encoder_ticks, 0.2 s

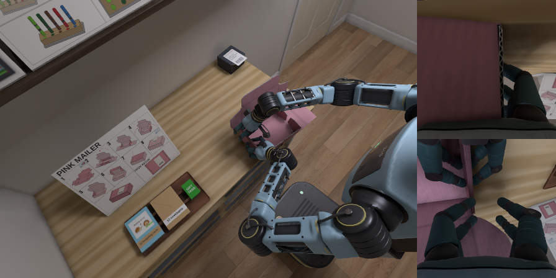R joints 56 4 -64 77 46 -79 -20, 524 91 904, 25 30 -92, 10 94 33, 35, tips 19 -25 131, 19 26 131, -19 25 131, -19 -26 131. L joints 39 39 -83 116 -6 -71 -8, 473 81 835, 76 -9 -65, 10 99 -1, 7, tips 18 13 130, 19 -10 129, -19 -11 129, -19 11 129. Torso joints 719. Base. Camera 255 477 1774, 37 -27 -89, -71 -70 -8
2686,2090,1318,2927,2576,1148,1820,35,19,-25,131,19,26,131,-19,25,131,-19,-26,131,2489,2493,1108,3366,1982,1239,1960,7,18,13,130,19,-10,129,-19,-11,129,-19,11,129,719,0,0,2048

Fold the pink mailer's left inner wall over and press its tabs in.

2681,2090,1315,2918,2573,1158,1816,35,19,-25,131,19,26,131,-19,26,131,-19,-25,131,2481,2490,1100,3349,1950,1249,1974,6,18,12,129,19,-9,128,-19,-8,128,-19,9,129,718,0,0,2048
